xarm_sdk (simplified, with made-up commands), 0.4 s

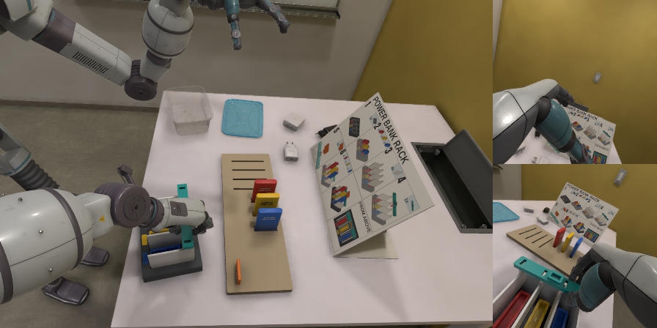R 676 -120 146, -4 15 -99, 91 42 2, 23, tips 22 34 154, 33 78 155, 9 78 154. L 752 288 493, 64 -55 -53, -73 -64 -22, 119, tips 21 14 152, 30 -130 154, 6 -130 154. Base. Camera 845 -520 876, -7 67 -74, 97 20 10
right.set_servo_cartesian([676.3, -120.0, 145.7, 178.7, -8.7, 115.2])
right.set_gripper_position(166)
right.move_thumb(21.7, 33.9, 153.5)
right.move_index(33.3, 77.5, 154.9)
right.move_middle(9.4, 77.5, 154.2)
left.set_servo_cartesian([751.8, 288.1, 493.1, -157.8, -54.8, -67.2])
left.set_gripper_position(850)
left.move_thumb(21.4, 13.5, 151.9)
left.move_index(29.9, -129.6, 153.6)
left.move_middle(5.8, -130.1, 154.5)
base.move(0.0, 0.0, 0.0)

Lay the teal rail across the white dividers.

right.set_servo_cartesian([677.1, -119.5, 141.3, 178.9, -9.2, 115.7])
right.set_gripper_position(58)
right.move_thumb(23.6, 44.1, 151.4)
right.move_index(32.5, 70.4, 152.7)
right.move_middle(8.7, 73.8, 153.2)
left.set_servo_cartesian([751.7, 288.0, 493.1, -157.8, -54.8, -67.2])
base.move(0.0, 0.1, 0.0)
